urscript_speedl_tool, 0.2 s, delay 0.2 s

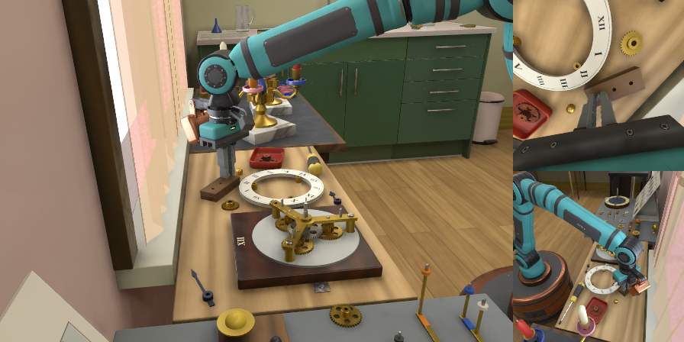R -77 379 892, 0 100 0, -63 0 -78, 9. Camera 417, -1 39 92, 100 3 0

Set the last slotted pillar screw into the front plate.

speedl(in_tool([0.017, 0.012, -0.101, 0.00, 0.01, -0.35]), a=5)
rq_move(255)
